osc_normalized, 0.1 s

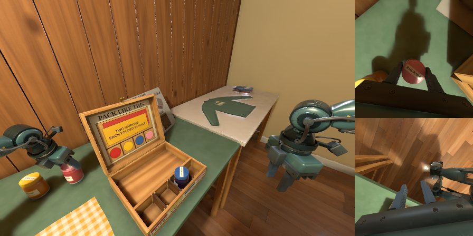R 358 -300 173, -1 1 -100, -100 0 1, 36. L 515 420 89, 33 -5 -94, -15 -99 0, 55. Base. Camera 121 -3 508, 88 -3 -47, -4 -100 0

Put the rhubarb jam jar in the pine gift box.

[0.000, 0.000, 0.000, 0.000, 0.000, 0.000, 0.35, 0.009, -0.010, 0.140, 0.001, -0.003, -0.007, 0.17, 0.000, 0.000, 0.000]
